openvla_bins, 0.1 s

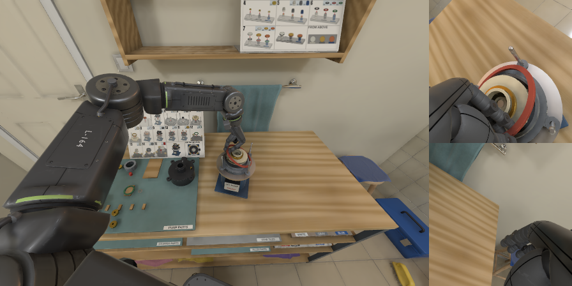R 478 72 262, 0 74 67, 31 -64 71, 81, tips 13 -10 103, 18 89 104, 3 90 105, -11 90 102, -24 88 86. L 56 25 563, -45 68 57, -89 -33 -31, 4, tips 12 -28 106, 20 -44 106, 6 -46 106, -8 -36 48, -18 -34 44. Base. Head 18 42. Camera 612, 0 -74 -67

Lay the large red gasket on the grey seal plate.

128 128 128 128 128 128 255 128 128 128 128 128 128 128 128 128 128 128 128 128 128 128 128 128 128 128 128 128 21 128 128 128 128 127 128 128 127 128 128 128 128 128 128 128 128 128 128 128 128
